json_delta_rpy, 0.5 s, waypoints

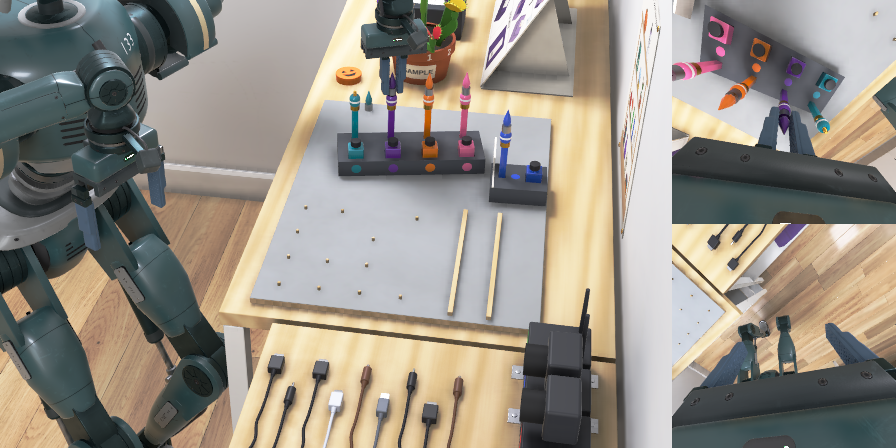R 368 -195 1089, 0 0 -100, 0 -100 0, 110. L 317 506 955, -1 0 -100, -65 -76 1, 16. Base. Camera 1330 -985 1967, -49 64 -59, 80 60 -1

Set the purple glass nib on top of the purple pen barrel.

{"right": {"position": {"x": 0.1, "y": 0.3, "z": 0.1}}, "left": {"position": {"x": 0.1, "y": 0.1, "z": -1.2}, "rotation": {"roll": -0.5, "pitch": -0.4, "yaw": -57.2}, "grip": 0.11}, "base": {"forward": -0.3, "left": 0.1, "turn_left": 0.0}}
